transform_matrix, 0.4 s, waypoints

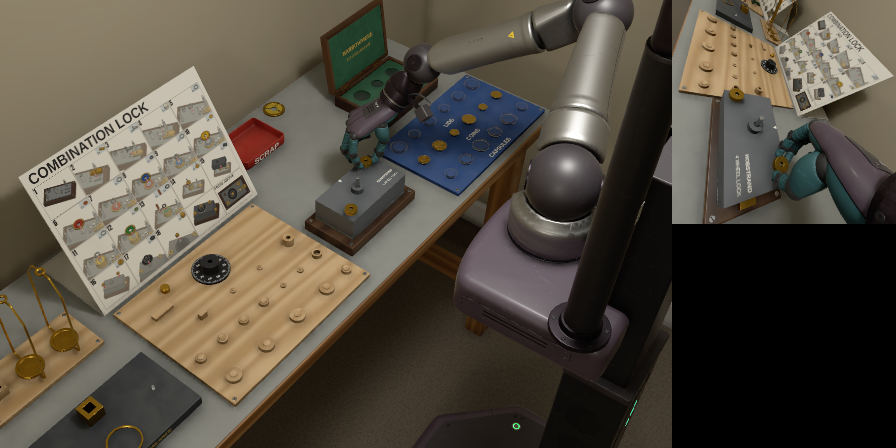R 512 -143 84, -1 -1 -100, 64 76 -1, 18, tips 15 30 124, 24 62 125, 6 63 125, -10 43 56, -22 42 50. Base. Camera -230 985 1272, 41 -57 -71, -81 -59 0
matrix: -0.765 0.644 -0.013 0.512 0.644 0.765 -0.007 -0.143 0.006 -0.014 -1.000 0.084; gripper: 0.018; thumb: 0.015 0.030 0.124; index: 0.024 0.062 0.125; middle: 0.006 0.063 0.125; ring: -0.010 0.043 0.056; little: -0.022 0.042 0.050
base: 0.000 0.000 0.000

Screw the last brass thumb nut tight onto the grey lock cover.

matrix: -0.530 0.848 0.005 0.513 0.848 0.530 0.000 -0.142 -0.002 0.004 -1.000 0.086; gripper: 0.003; thumb: 0.016 0.041 0.121; index: 0.023 0.057 0.123; middle: 0.006 0.058 0.123; ring: -0.011 0.042 0.056; little: -0.021 0.042 0.051
